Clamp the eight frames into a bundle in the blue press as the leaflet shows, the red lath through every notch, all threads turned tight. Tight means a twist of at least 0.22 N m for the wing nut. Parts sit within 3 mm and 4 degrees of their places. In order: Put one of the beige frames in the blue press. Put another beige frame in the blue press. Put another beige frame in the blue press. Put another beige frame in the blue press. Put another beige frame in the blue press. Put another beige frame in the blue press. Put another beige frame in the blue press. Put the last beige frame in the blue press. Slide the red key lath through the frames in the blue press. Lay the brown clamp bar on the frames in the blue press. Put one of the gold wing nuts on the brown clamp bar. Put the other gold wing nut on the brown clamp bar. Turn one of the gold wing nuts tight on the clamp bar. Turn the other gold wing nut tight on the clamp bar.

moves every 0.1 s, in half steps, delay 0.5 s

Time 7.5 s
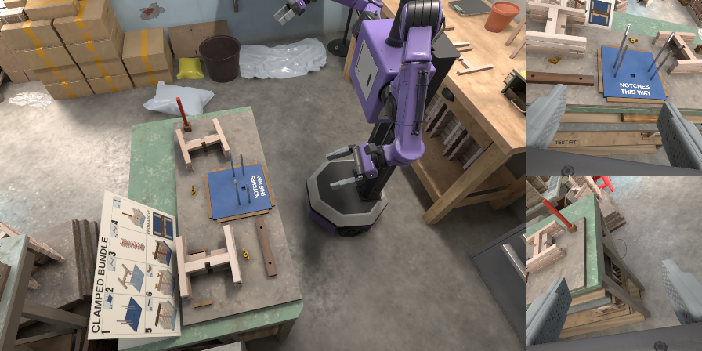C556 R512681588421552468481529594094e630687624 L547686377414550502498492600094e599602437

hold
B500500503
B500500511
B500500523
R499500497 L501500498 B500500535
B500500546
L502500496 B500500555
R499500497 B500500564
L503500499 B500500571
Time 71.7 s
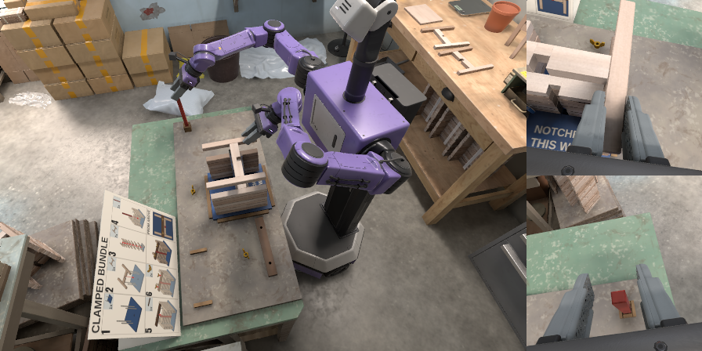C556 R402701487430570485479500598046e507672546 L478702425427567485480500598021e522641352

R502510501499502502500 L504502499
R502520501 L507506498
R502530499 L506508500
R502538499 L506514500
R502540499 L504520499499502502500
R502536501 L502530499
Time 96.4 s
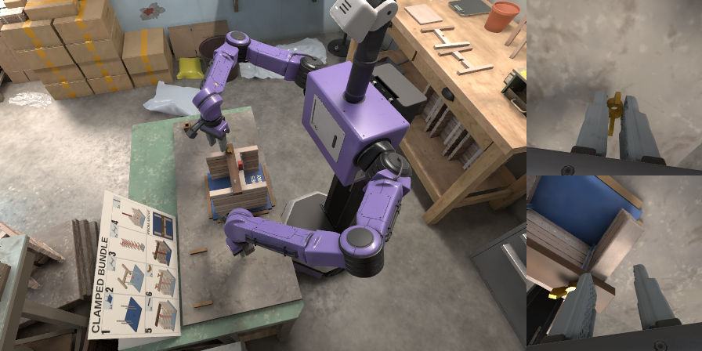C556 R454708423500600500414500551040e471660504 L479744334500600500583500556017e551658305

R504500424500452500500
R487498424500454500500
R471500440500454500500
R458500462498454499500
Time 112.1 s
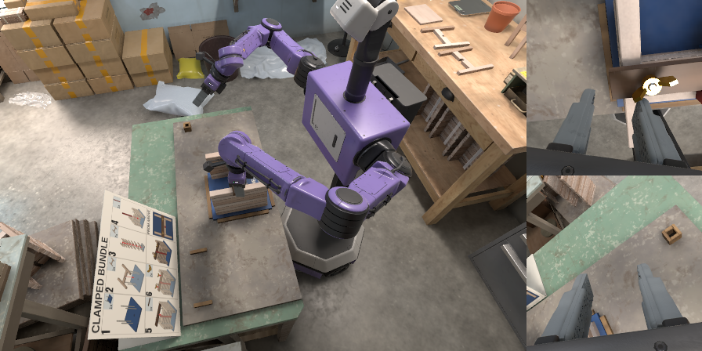C556 R433689464435575489515527595048e502669544 L476707374500600500506500600040e539642320

L519500553499454502500
L541500555500454500500
L560500545500454500500
L570500531500454500500
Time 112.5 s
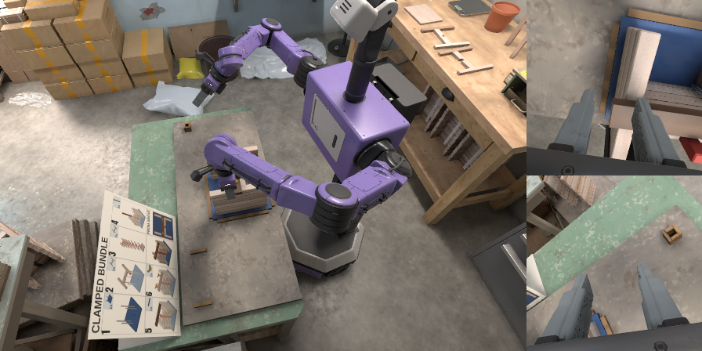C556 R433689463435575489515527595048e502669544 L467708374501600500478500597040e535643324

L568498510500452500500
L557498488502452501500
L534500466502454499500
L511502451501454498500
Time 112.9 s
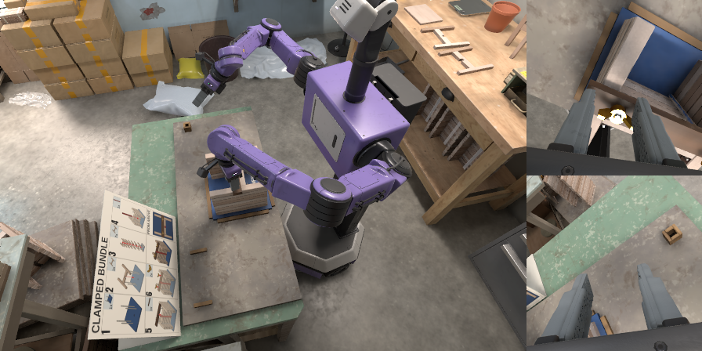C556 R433689463435575489515527595048e502669544 L470708382500600500451500587040e532643327

L487502447501454498500
L469500452500452500500
L456500470500454500500
L453500491498454499500
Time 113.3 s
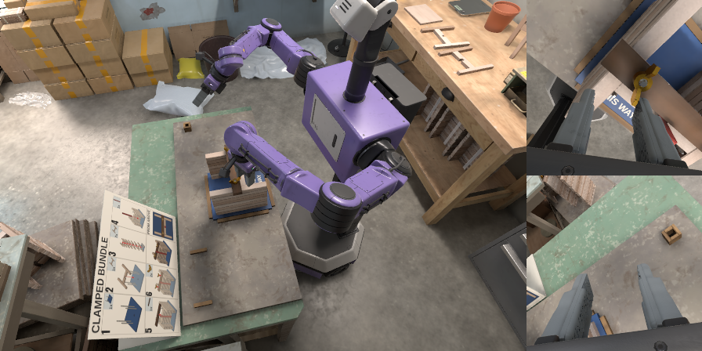C556 R433689464435575489515527595048e502669544 L481708384499600500428500569041e536642323

L457500520498454499500
L467500545500454500500
L482502566499454502500
L498502576499454502500
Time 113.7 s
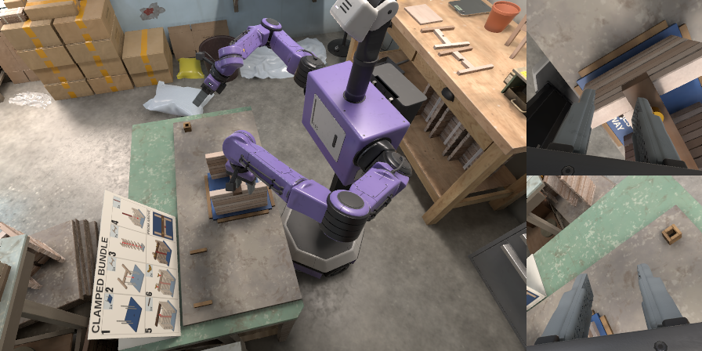C556 R433689463435575489515527595048e502669544 L479708376500600500411500546040e540643319

L518500573499454502500
L531500562500454500500
L543500534502454501500
L547500509502454501500
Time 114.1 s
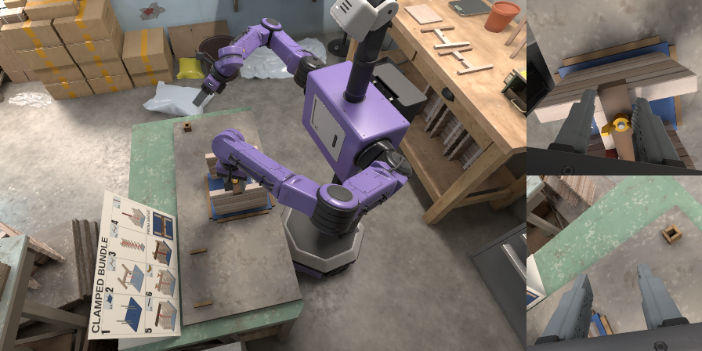C556 R433689463435575489515527595048e502669544 L472708379501600500402501518039e535643323

L545500479502454501500
L538500460501454498500
L520500447501452498500
L502500445501452498500
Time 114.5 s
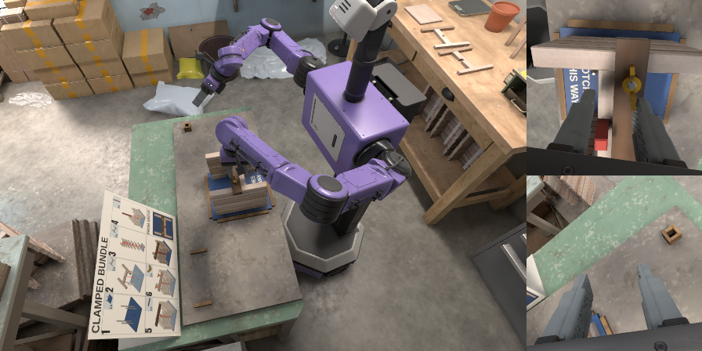C556 R433689464435575489515527595048e502669544 L475708391500600499401500490040e531643329

L478500457500454500500
L459500476500454500500
L443500503498454499500
L436500524498454499500
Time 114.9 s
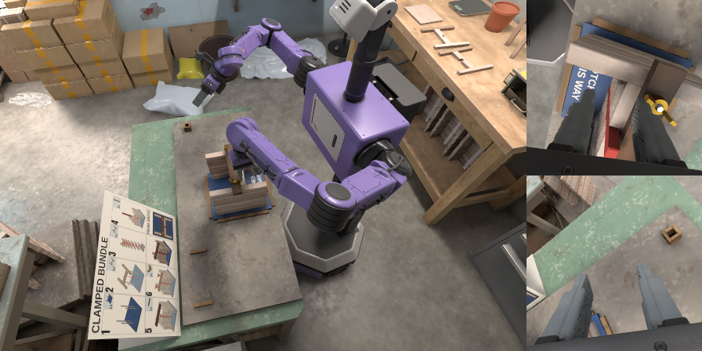C556 R433689464435575489515527595048e502669544 L482708388500600500408500462040e534643324

L439502543500454500500
L452502549499454502500
L485504519499454502500
L520506479499458502500e506546462
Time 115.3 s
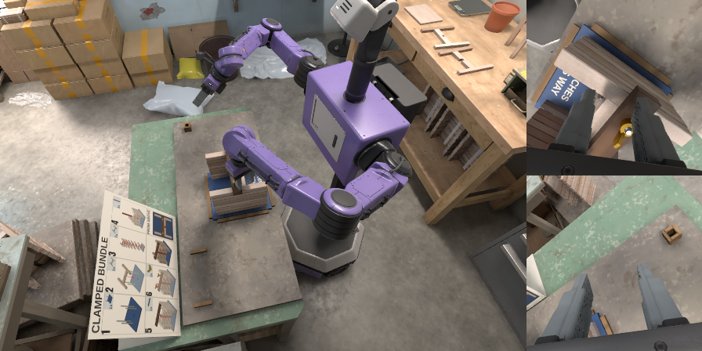C556 R433689463434575489515527595048e502669544 L478708381500600500422500437039e537644321

L534508459501470502500e515570438
L527508468502484501500e509568453
L512506485e503534480
hold
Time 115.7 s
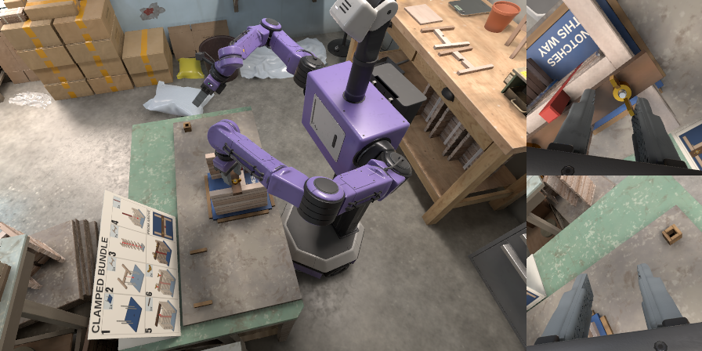C556 R433689463435575489515527595048e502669544 L468709388501600500444500417040e529646330

hold
L499500502
hold
hold
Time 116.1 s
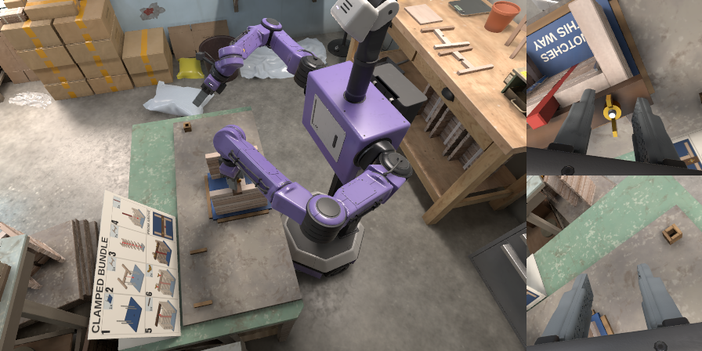C556 R433689463434575489515527595048e502669544 L473710383500600500459500409040e531655323

hold
L499500502500500500495
hold
L502500501500500500495
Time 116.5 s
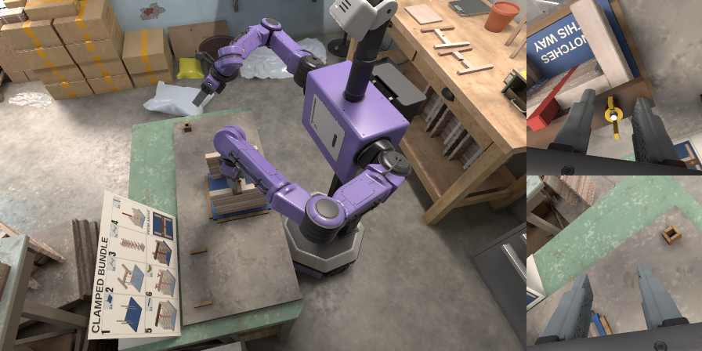C556 R433689464435575489515527595048e502669544 L473710383500600500459500409040e531656322

L501500498500500500495
L501500498500500500495
L500498500500500500495
L500498500500500500495
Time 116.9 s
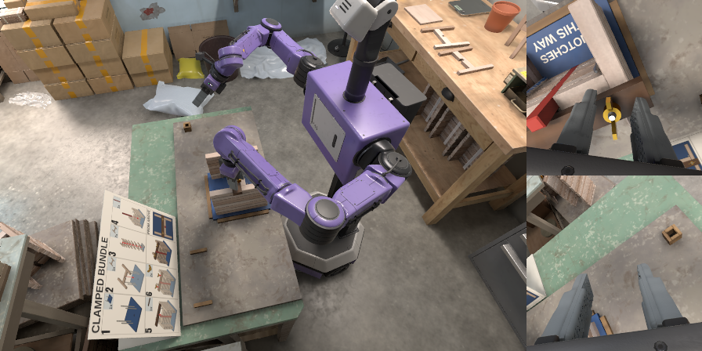C556 R433689464435575489515527595048e502669544 L473710383500600500459500409035e531656322

L500500500500500500495
L500500500500500500495
L500500500500500500495
L500500500500500500495
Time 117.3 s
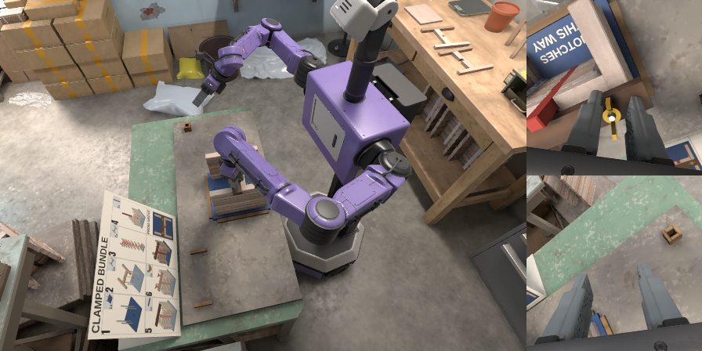C556 R433689463435575489515527595048e502669544 L473710383500600500459500409025e531656322

hold
L499500498500518500495
L497500495500562500500
L496500493500606500500
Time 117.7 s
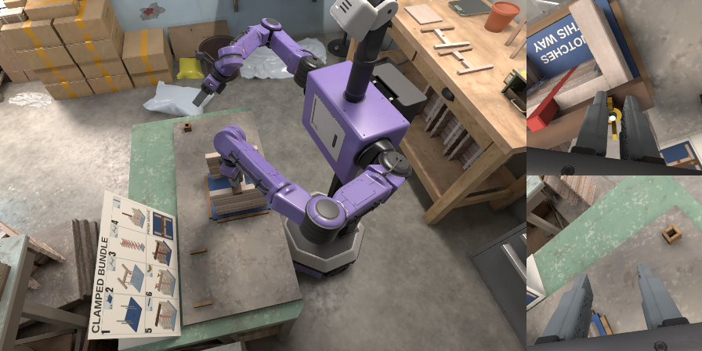C556 R433689464435575489515527595048e502669544 L473710383500600500459500409017e531656322

L492500492500634500500
L491500494499640502500
L491500495499642502500
L490500497499640502500
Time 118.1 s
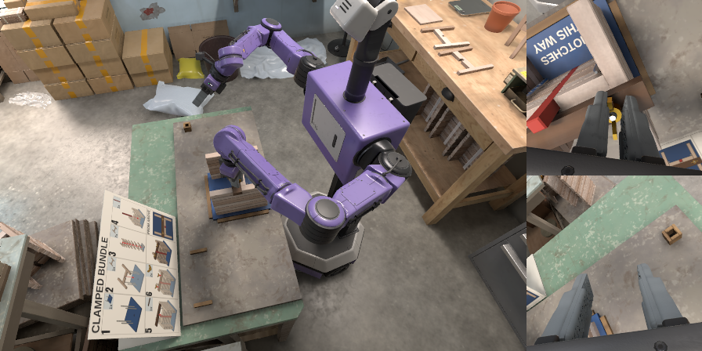C556 R433689463435575489515527595048e502669544 L473710383500600500454500411016e531656322

L490500499498640499500
L489500501498640499500
L491500504500642500500
L492500506500642500500
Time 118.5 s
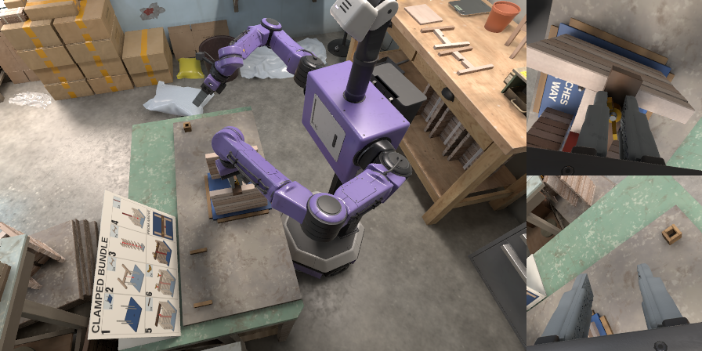C556 R433689464435575489515527595048e502669544 L472710382500600500404500471016e531653323

L494500507500640500500
L495500509500640500500
L497500510500640500500
L499500510500642500500
